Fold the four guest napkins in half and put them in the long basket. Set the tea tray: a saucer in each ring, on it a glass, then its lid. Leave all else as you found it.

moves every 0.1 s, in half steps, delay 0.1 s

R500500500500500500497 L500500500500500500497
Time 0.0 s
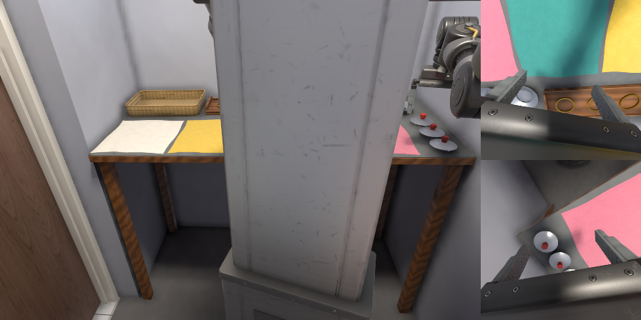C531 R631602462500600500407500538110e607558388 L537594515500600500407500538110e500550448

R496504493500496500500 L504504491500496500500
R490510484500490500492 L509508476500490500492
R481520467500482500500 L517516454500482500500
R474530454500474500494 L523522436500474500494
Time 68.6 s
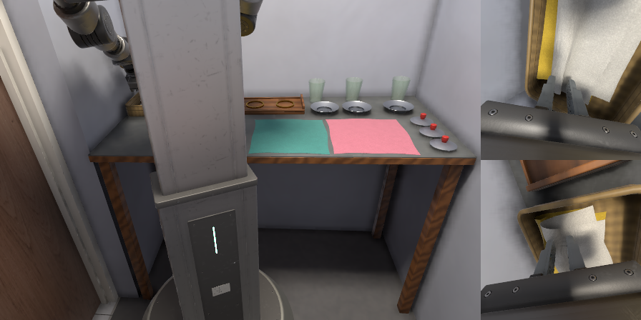C531 R441621575505591542491542410020e500538523 L396621579504590542492543410020e398537486

hold
hold
hold
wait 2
R499508494 L501508496
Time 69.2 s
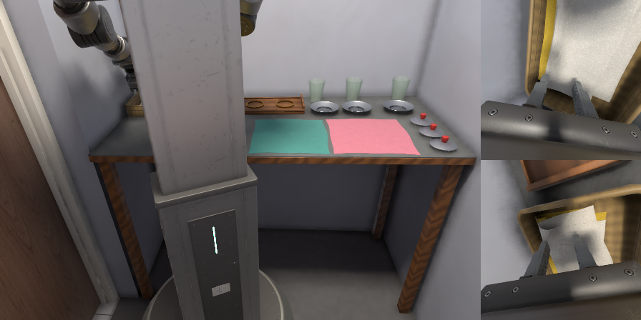C531 R441621575505591542491542410040e500538523 L396621579504590542492543410040e398537486

R498516492 L500516492498500502500
R498520490 L500520490
R498516492 L499514494
L499510496
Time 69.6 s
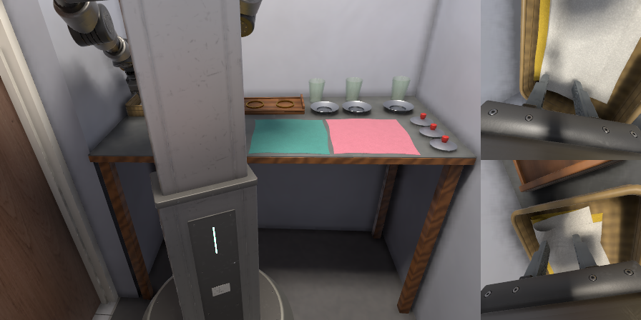C531 R440624573504591542491542410040e499539522 L396624578503591542491542410040e398536487

hold
hold
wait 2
R500502500 L500502498
hold
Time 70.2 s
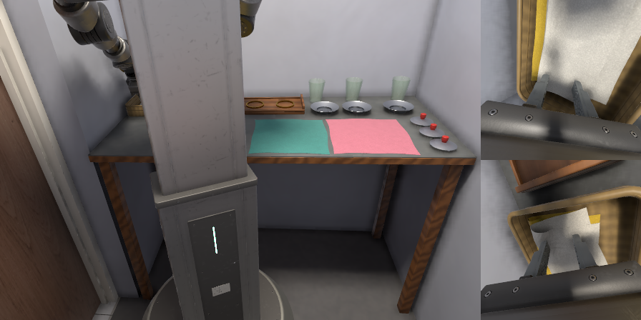C531 R440625573505591542491542410040e498539521 L396625577503591542491542410040e397535488

R500502500 L500504500
R500502500
L500502502
R500502500 L500504500
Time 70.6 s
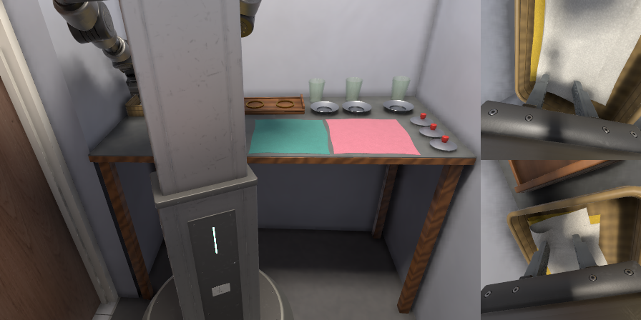C531 R440625573505591542491542410040e498539521 L396625577503591542491542410040e397534489

R500502500
hold
R500502500 L500502500
hold
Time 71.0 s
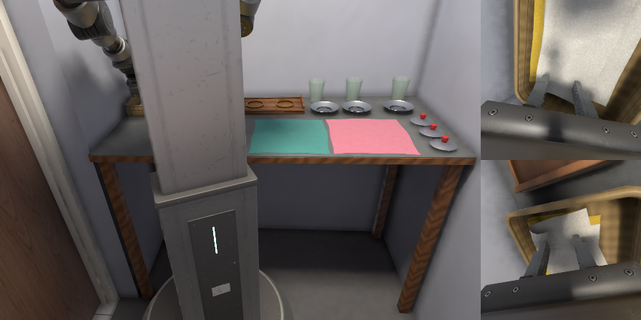C531 R440626573505591542491542410040e498539521 L396626577503591542491542410040e397532490

R500502498 L500502500
hold
hold
R500500500 L500500500
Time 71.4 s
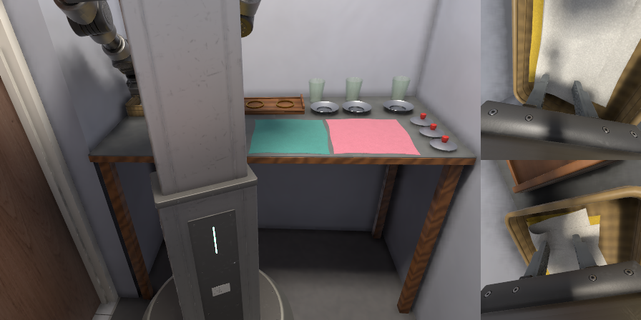C531 R440626573505591542491542410040e497539521 L396627577503591542491542410040e396530492

hold
hold
hold
hold
R502502500
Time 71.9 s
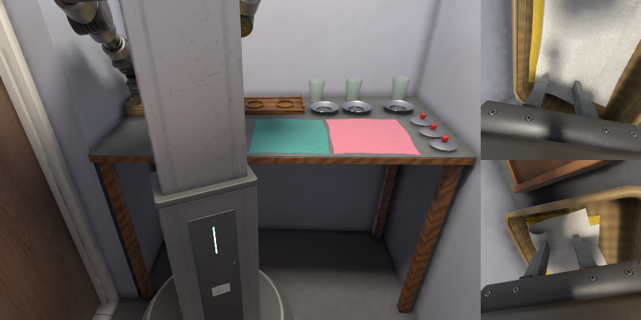C531 R440626573505591542491542410040e497539521 L396627577503591542491542410040e396529493

hold
hold
R500502500
hold
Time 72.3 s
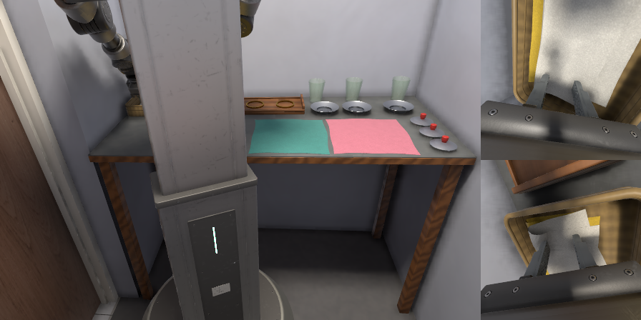C531 R440627573504591542491542410040e497539521 L396627577503591542491542410040e396529493

R500502500
R500502500
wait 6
R504502501
R507502503
R509502504
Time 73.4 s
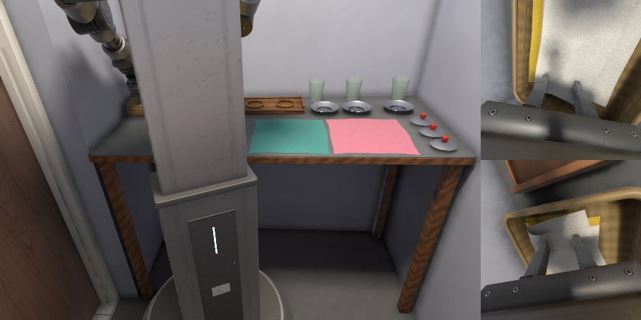C531 R440627573504591542491542410040e497539521 L396627577503591542491542410040e396529493

R509502504
R509502504
R509500502
hold
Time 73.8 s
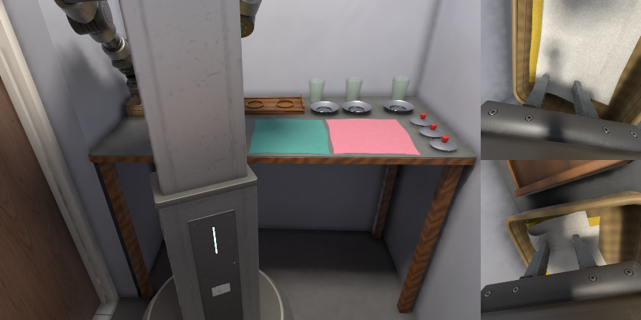C531 R442627573504591542491542410040e498539521 L396627577503591542491542410040e396529493

hold
hold
R500502500
R496502499
R492500500
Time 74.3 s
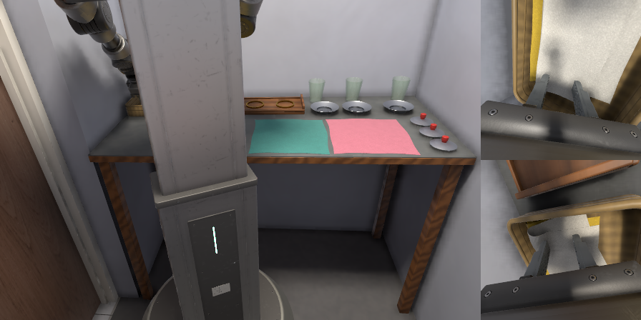C531 R442627574504591542491542410040e499539521 L396627577503591542491542410040e396529493

R489500498
R489500498
R489502498
R489502498
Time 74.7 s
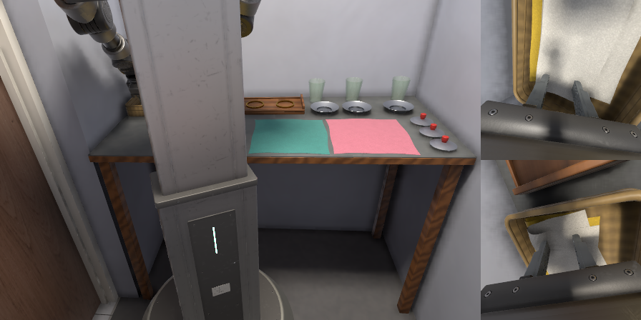C531 R441627573505591542491542410040e497539521 L396627577503591542491542410040e396529493

R489500496
R489500496
hold
hold
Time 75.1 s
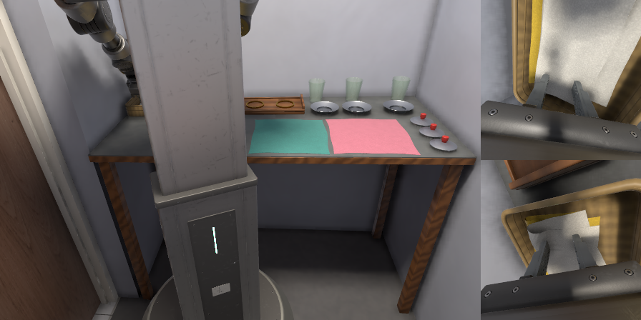C531 R439627573505591542491542410040e495539521 L396627577503591542491542410040e396529493

hold
L500500500500500500495e502512489
L501500496498500498500e504524481
L500500490496500499500e506532472
L499496486496500499500e506532470
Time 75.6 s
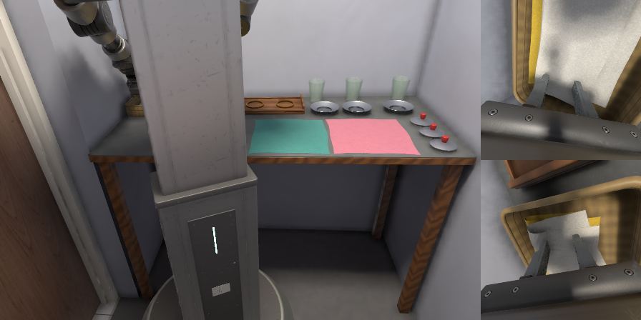C531 R438627573505591542491542410040e495539521 L396627577504591541491542409040e396531491

L501498484494500501493e504528472
L501498485494500501500e504522479
L501500485494500501500e505518485
L499498486494500499500
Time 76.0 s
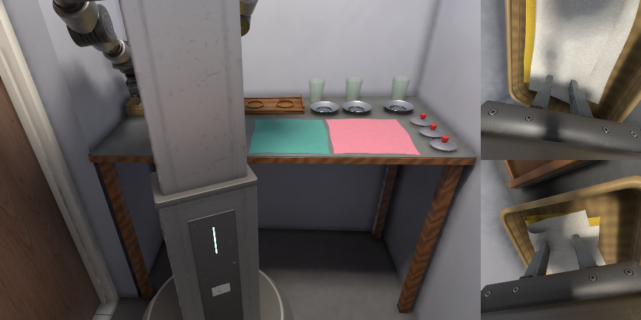C531 R438627573505591542491542410040e495538520 L396626574504592538491538408028e397537486

L501498485494500499495
L501500485494500501500
L499502486494500501500
L501504485494500501500
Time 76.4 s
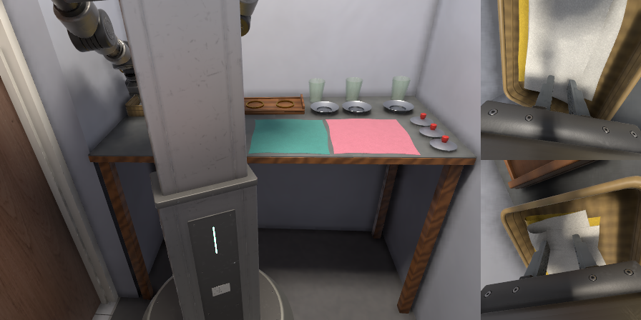C531 R438627573505591542491542410040e495538520 L396626572504594534491534407023e398539484

L499502486494500499500
L501504485
L499504486496500501497
L499506488496500501500
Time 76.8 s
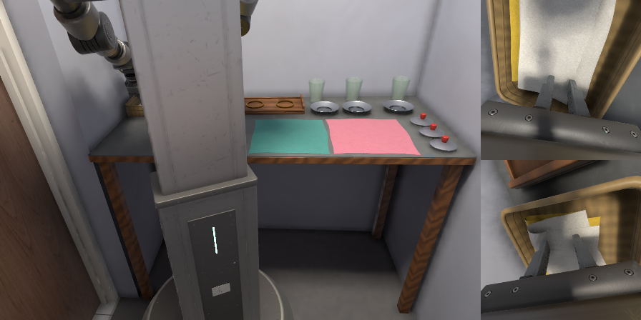C531 R438627573505591542491542410040e495538520 L396627569503595531491531405023e399540482

L499506488494500501500
L499506486494500501500
L499506486494500501500
L499506488
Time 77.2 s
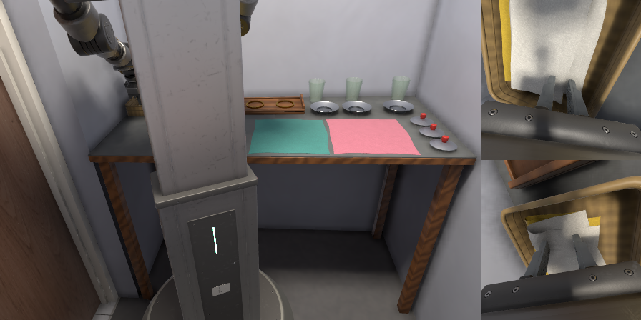C531 R438627573505591542491542410040e495538520 L396628566503596528491528404020e399541481

hold
hold
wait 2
L500502500
L500504500
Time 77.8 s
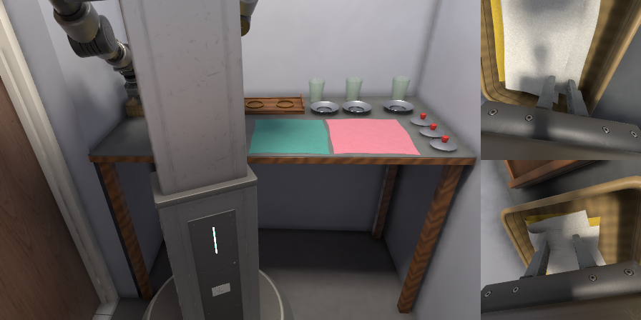C531 R438627573505591542491542410040e495538520 L396629565502596526491526404020e399542480

L500506500
L500508500
L500508500
L502508500
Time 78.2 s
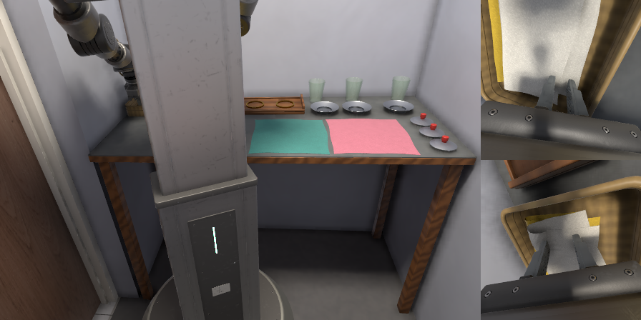C531 R438627573505591542491542410040e495538520 L396629565502596526491526404020e399541482

hold
hold
L500506498
hold
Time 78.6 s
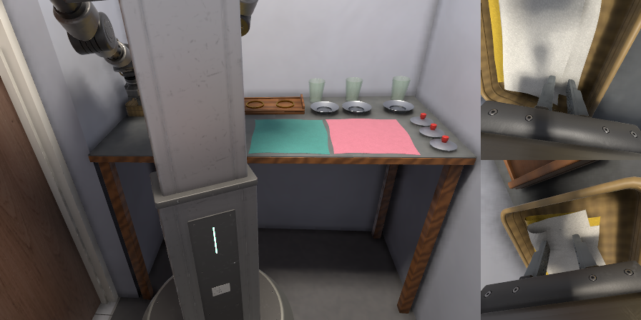C531 R438627573505591542491542410040e495538520 L396629565502596526491526404020e399540482

L500504498
hold
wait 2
R502502502
R505502503
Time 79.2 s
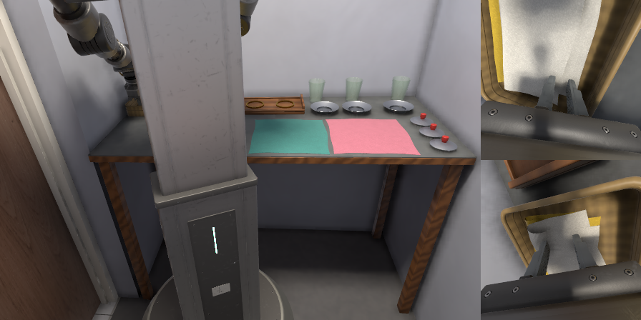C531 R439627573505591542491542410040e495538520 L396629565502596526491526404020e399541482

R507502503 L502506500
R509500502
R509502502
R509502504
